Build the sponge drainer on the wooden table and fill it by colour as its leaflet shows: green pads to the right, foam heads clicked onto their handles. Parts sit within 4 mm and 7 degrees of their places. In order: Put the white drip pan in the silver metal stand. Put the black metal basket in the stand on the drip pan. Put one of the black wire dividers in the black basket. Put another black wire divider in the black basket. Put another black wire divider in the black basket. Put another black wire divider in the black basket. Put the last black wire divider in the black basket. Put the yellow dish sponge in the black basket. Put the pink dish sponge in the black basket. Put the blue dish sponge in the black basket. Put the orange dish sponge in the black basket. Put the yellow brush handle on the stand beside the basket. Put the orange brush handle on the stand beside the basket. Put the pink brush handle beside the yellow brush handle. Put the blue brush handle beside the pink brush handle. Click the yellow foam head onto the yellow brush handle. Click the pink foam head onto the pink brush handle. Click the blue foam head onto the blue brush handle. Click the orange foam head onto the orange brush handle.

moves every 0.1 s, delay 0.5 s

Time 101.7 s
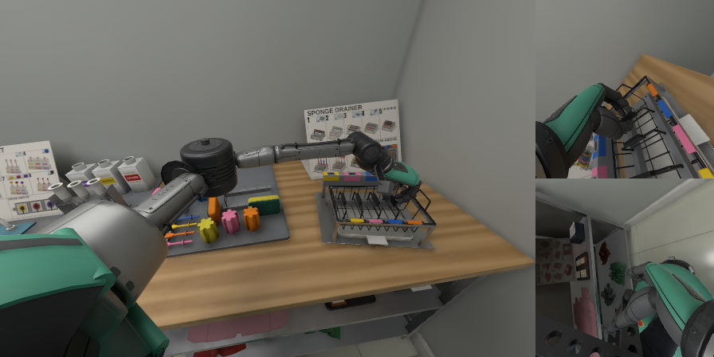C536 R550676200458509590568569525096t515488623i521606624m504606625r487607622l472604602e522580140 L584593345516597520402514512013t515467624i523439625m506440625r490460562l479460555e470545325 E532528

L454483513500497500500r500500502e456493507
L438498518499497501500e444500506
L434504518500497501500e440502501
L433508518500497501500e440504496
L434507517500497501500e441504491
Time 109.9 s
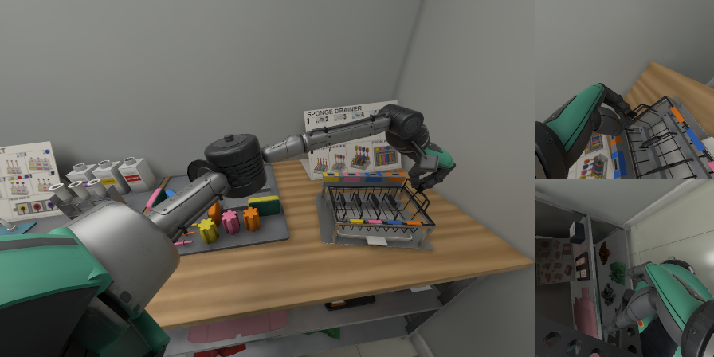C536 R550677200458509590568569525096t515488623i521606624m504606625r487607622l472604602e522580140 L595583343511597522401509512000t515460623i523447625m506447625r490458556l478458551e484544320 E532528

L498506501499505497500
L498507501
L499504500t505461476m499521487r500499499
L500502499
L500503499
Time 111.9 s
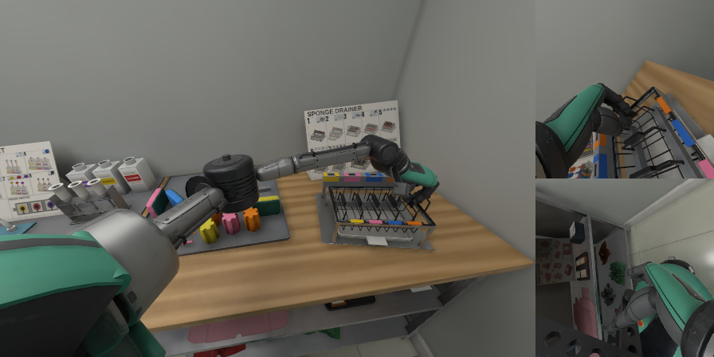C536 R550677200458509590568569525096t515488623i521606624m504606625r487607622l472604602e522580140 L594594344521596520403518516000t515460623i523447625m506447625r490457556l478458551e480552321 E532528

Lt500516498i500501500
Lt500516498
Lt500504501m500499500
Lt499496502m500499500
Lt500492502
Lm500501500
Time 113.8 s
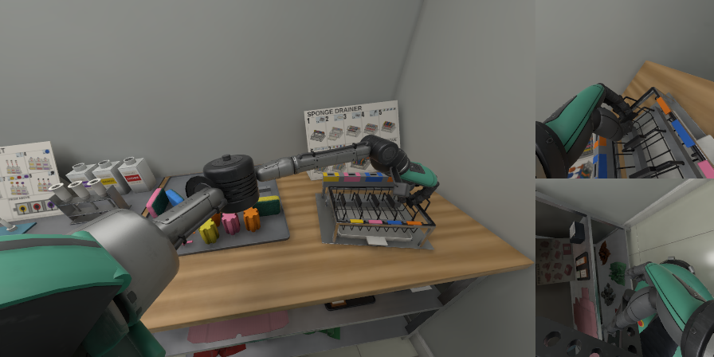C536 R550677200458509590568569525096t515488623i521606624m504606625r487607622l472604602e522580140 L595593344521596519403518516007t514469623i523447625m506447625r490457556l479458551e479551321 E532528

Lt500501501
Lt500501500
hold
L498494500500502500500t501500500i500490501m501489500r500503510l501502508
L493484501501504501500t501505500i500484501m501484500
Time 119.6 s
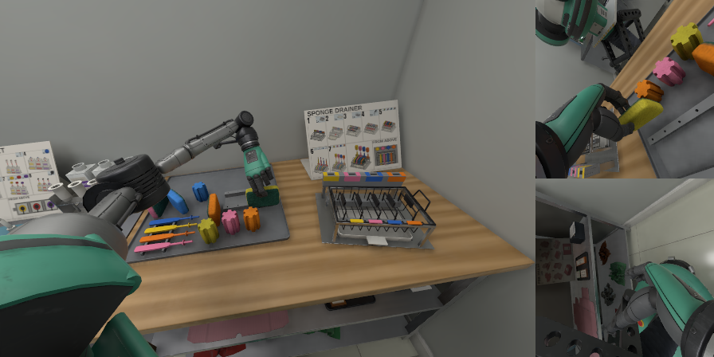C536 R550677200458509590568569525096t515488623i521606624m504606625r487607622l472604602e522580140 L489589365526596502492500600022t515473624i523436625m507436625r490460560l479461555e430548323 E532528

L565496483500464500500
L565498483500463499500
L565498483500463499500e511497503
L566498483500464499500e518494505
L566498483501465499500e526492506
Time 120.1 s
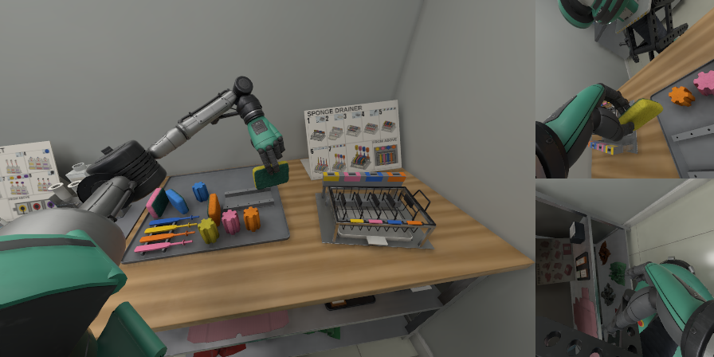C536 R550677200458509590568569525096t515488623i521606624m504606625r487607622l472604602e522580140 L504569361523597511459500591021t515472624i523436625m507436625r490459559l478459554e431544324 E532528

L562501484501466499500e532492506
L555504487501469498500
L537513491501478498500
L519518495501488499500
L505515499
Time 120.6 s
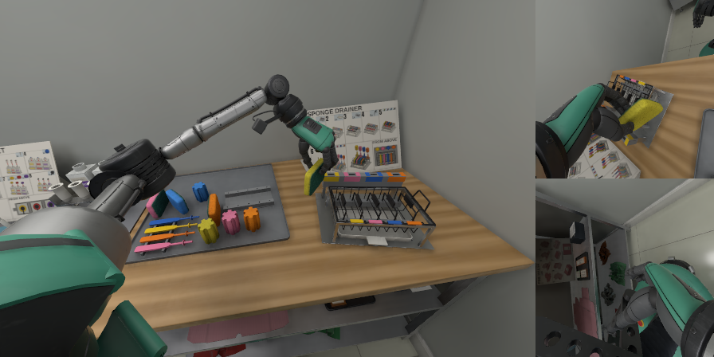C536 R550677200458509590568569525096t515488623i521606624m504606625r487607622l472604602e522580140 L536568353512597522413499550020t515472624i523436625m507436625r490459559l478459554e439542326 E532528

hold
hold
hold
L500507500502500499500
L499513500503501499500
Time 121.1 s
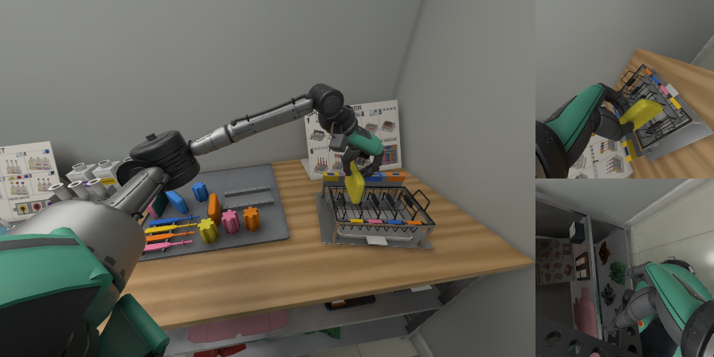C536 R549677200458509590568569525096t515488623i521606624m504606625r487607622l472604602e522580140 L555573349503597525401500513020t515471624i523436625m507436625r490459559l478459554e449542327 E532528

L499520500
L499522501501500500500
L500523500501500500500
L500521500
L500518500
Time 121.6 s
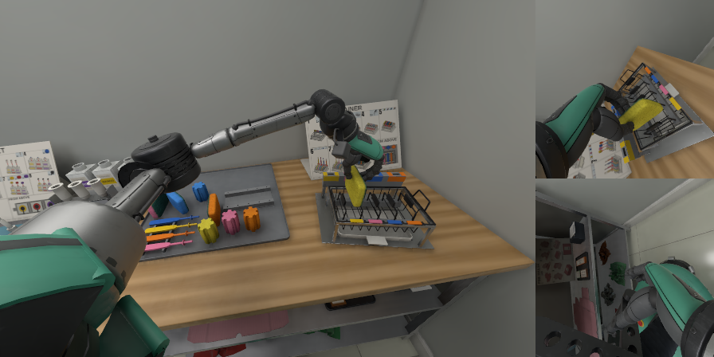C536 R550677200458509590568569525096t515488623i521606624m504606625r487607622l472604602e522580140 L556575349504596527401501513020t515471624i523436625m507436625r490459559l478459554e448543327 E532528

L500514500
L500507500
hold
hold
Lt500496499i500502500
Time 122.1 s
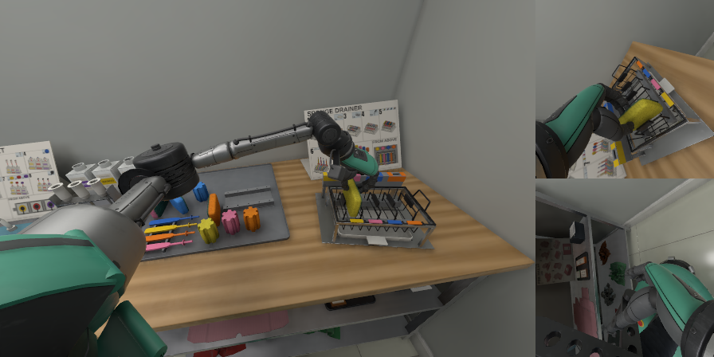C536 R550677200458509590568569525096t515488623i521606624m504606625r487607622l472604602e522580140 L555586349505596529401501514020t515471624i523436625m507436625r490459559l478459554e447547327 E532528

Lt500499500i500501500m500501500
Lt500501500i500499500m500499500
Lt500502500i500498500m500498500
Lt500502500i500498500m500498500
Lt500503500i500497500m500497500
Lt500505500i500494500m500493500r500500501l500500501
L500500500t500505500r500501503l500500502
Li500496500r500502503l500500503
Lr500501503l500500502
L500498500l500500502
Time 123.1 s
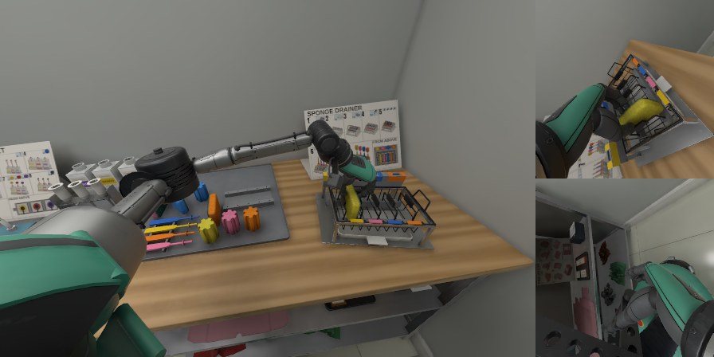C536 R550677200458509590568569525096t515488623i521606624m504606625r487607622l472604602e522580140 L555588349505596529401501514024t515473624i524434625m507434626r490459559l478459554e447548326 E532528

L500490500r500500502
L500479500e501488501
L498463500r500499502l501501502
L491455501499499500500
L470468504498498500500l500501501
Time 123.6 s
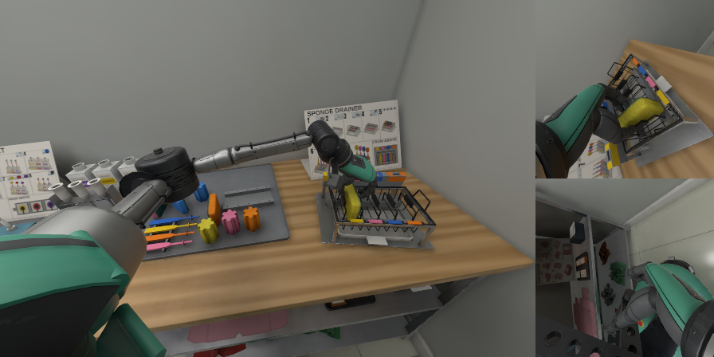C536 R550677200458509590568569525096t515488623i521606624m504606625r487607622l472604602e522580140 L555588349505596529401501514036t515479624i524428625m507428626r491461563l478459557e447548326 E532528

L447489507497497500500
L433504510496497501500
L430509509496497501500e441500482
L431510509496497501500e443498477
L432510509496497500500e445498472
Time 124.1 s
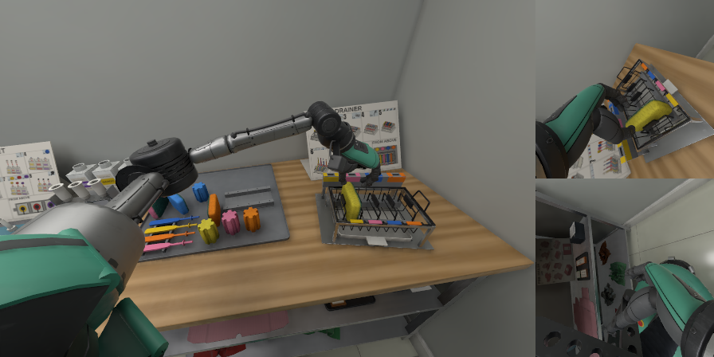C536 R550677200458509590568569525096t515488623i521606624m504606625r487607622l472604602e522580141 L553574349505596529401501513036t515479624i524428625m507428626r491460566l479460559e443542327 E532528

L432509509496498500500e450496469
L431510509496498501500
L431510509496497501500
L432510509496497501500
L432510509496497501500
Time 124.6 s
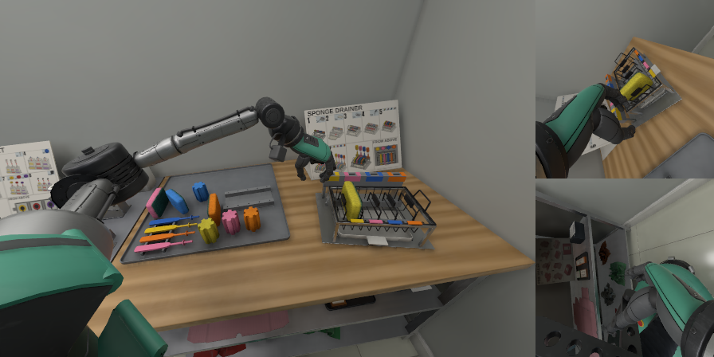C536 R550677200458509590568569525096t515488623i521606624m504606625r487607622l472604602e522580140 L520576353503597524400501508036t515479624i524428625m507427626r491460566l478461559e415542317 E532528

L432509509496497500500
L431509509496497500500
L431510510496497501500
L432510509496497501500
L433509509497497501500e490498481
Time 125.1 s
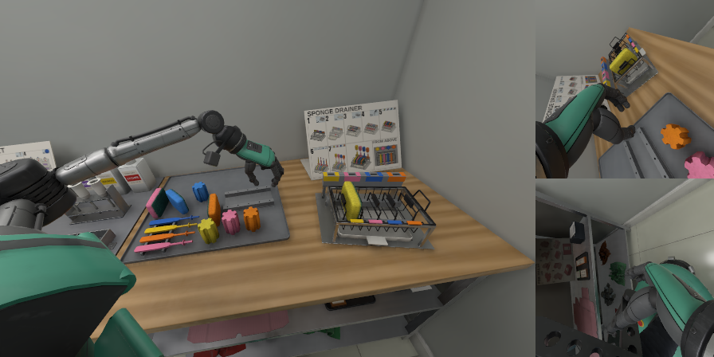C536 R550677200458509590568569525096t515488623i521606624m504606625r487607622l472604602e522580140 L486581358502598518400501503036t515479624i524428625m507427626r491460566l478461559e395539299 E532528

L433509509497497501500
L433509509496497500500
L432510509496497500500
L432509509496497501500
L433509509497498501500
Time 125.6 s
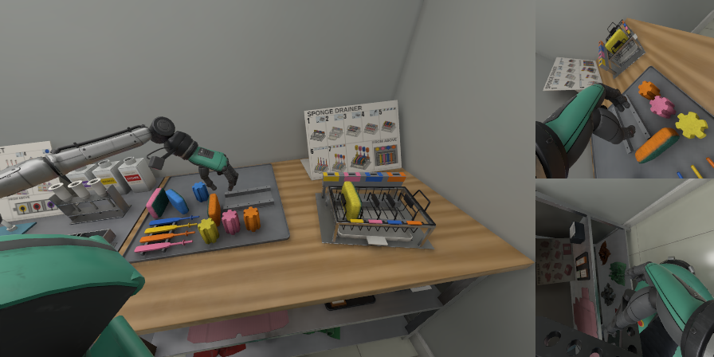C536 R550677200458509590568569525096t515488623i521606624m504606625r487607622l472604602e522580140 L452586362501599511400502498036t515479624i524428625m507427626r491460566l478461559e386534285 E532528

L434509509497498501500
L437509509497497501500
L443508508497497501500
L455506506497498501500
L467505505498499501500
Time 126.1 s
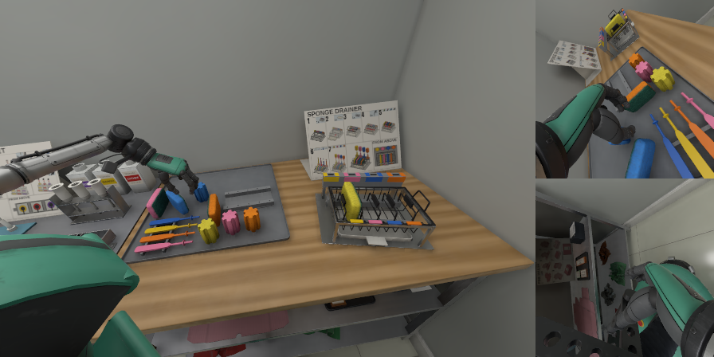C536 R550677200458509590568569525096t515488623i521606624m504606625r487607622l472604602e522580141 L418591367501600505400501493036t515479624i524428625m507427626r491460566l478461559e386535284 E532528

L483503503
L494501501
hold
hold
hold
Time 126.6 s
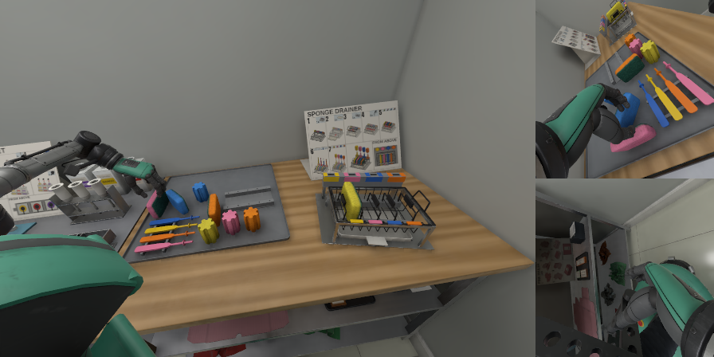C536 R550677200458509590568569525096t515488623i521606624m504606625r487607622l472604602e522580140 L389594370501600501401501489036t515479624i524428625m507428626r491460566l478461559e391538294 E532528

hold
hold
L501499501
hold
hold
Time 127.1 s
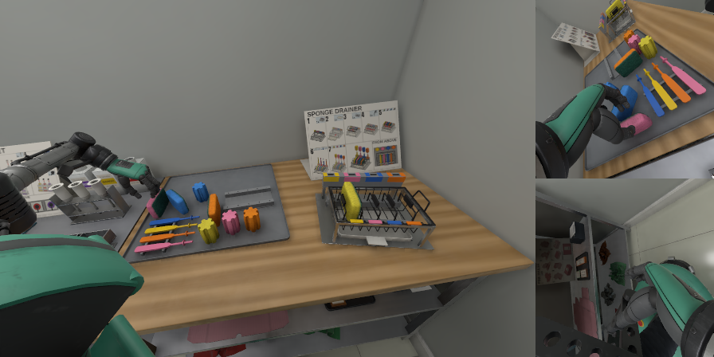C536 R550677200458509590568569525096t515488623i521606624m504606625r487607622l472604602e522580140 L386595371500600500401500489036t515479624i524428625m507428626r491460566l478461559e392539295 E532528

L500500500
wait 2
L500506502t500501500i500499500m500499500
L500513504499500501500
L500518503
L500519502
L500517500
L500513500
L500507500
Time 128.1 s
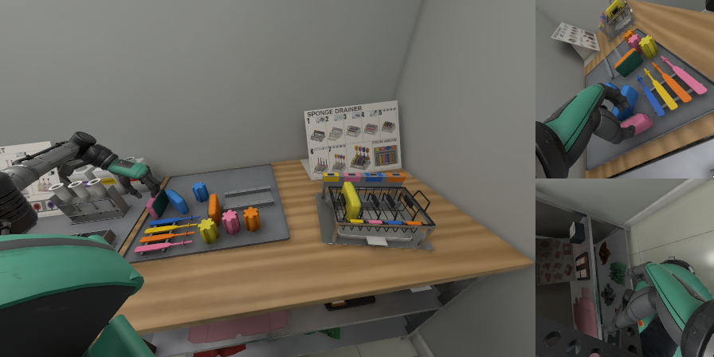C536 R550677200458509590568569525096t515488623i521606624m504606625r487607622l472604602e522580141 L386596372500600500401500488037t515479624i524427625m507427626r491460566l478461559e393540297 E532528

hold
hold
hold
Lt500497500i500503500m500504500
Lt500492500i500508500m500509500
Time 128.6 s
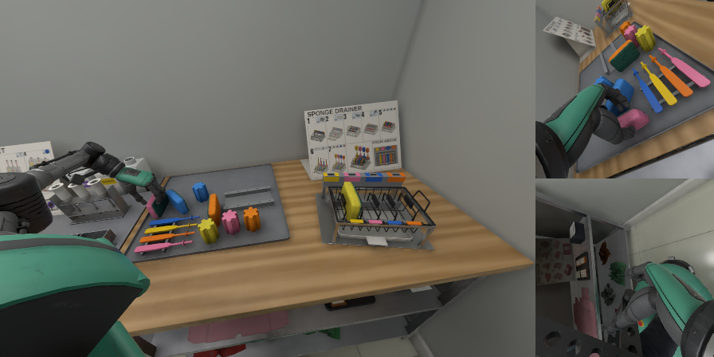C536 R550677200458509590568569525096t515488623i521606624m504606625r487607622l472604602e522580141 L386605372500600499401499489038t515480624i524427625m507427626r491460566l478461559e395542299 E532528

Lt500488500i500512500m500513500
Lt500489500i500510500m500506500
Lt501498499i500501499m499502498
Lt501494498i499501499m499502498r499500498l501500499
L500500500r499500497l501500497
L500494500t501492498i500504499m500505499
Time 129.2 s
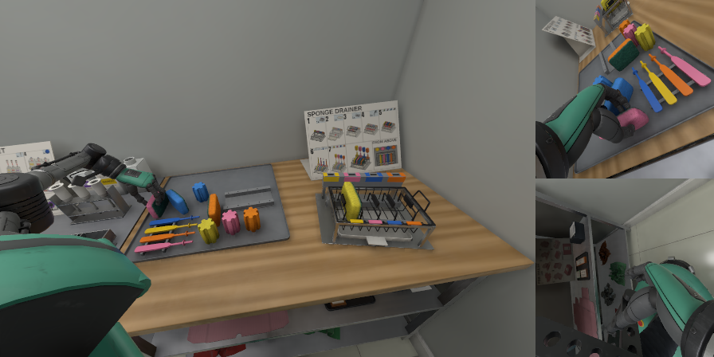C536 R550677200458509590568569525096t515488623i521606624m504606625r487607622l472604602e522580141 L387605372500600500401499489026t515475625i524433626m507433626r491460566l478461559e395542299 E532528

L500486500i500505499r500500497l500500497
L500474499
L501463499
L500453500t500494499r500499498l500499498
L501446500500500499500
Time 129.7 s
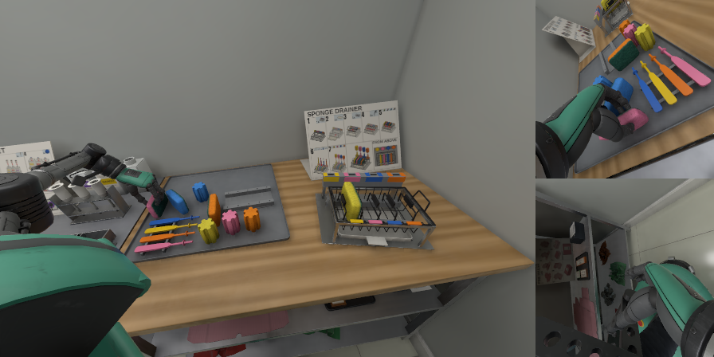C536 R550677200458509590568569525096t515488623i521606624m504606625r487607622l472604602e522580140 L387604372499600499401499489024t515473624i524434626m506435625r490460563l479461557e395541299 E532528

L506441499500501499500
L514439497
L532450495500502500500
L550465491499502500500
L563480489499503500500e487502481
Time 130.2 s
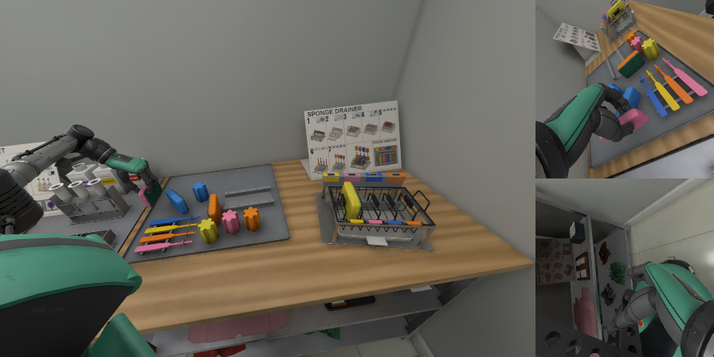C536 R550677200458509590568569525096t515488623i521606624m504606625r487607622l472604602e522580141 L387585372500600500401500489021t515472624i524436625m506436625r490459560l478460554e393538297 E532528

L568489488e491502485
L570494488500503499500
L570496488499503499500
L570496488500503499500
L570497488500503499500
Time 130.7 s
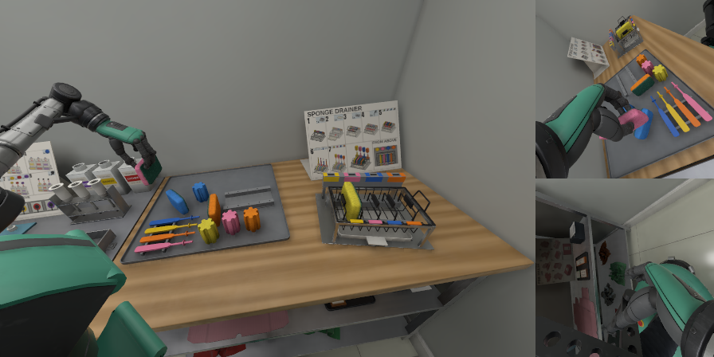C536 R550677200458509590568569525096t515488623i521606624m504606625r487607622l472604602e522580141 L404563369499600500400499492020t515472624i524436625m506437625r490459559l478460554e389536292 E532528

L570497488
L571496488499502498500
L570496488499503498500
L570496488500503499500
L570496488500503499500
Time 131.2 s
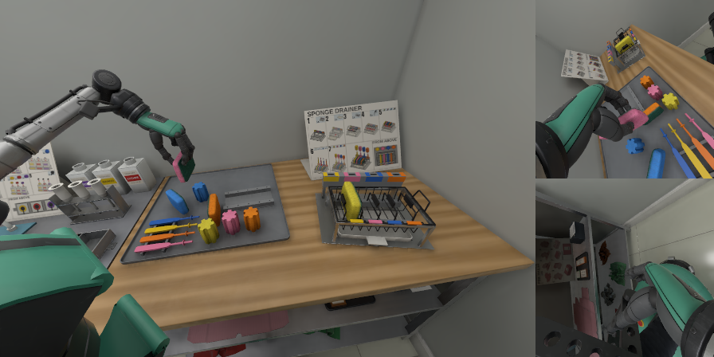C536 R550677200458509590568569525096t515488623i521606624m504606625r487607622l472604602e522580140 L439560363498600501400498496020t515471624i524436625m506437625r490459559l478460554e389536290 E532528

L569496488t499495499r500499499
L569496488500502499500
L569495488500503499500e535498531
L569495488
L568495488501502500500
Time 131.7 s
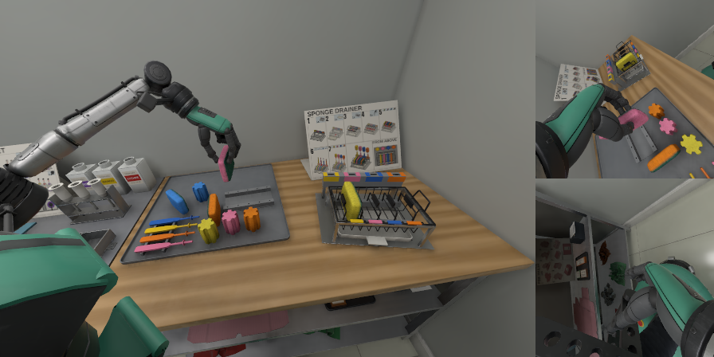C536 R550677200458509590568569525096t515488623i521606624m504606625r487607622l472604602e522580140 L473557357499600500400499501020t515471624i524436625m506437625r490459559l478460554e397537302 E532528

L568496488501503500500
L568495488500503499500
L568495489500502499500e553493519
L568496489500502499500e554491514
L568496489501502499500
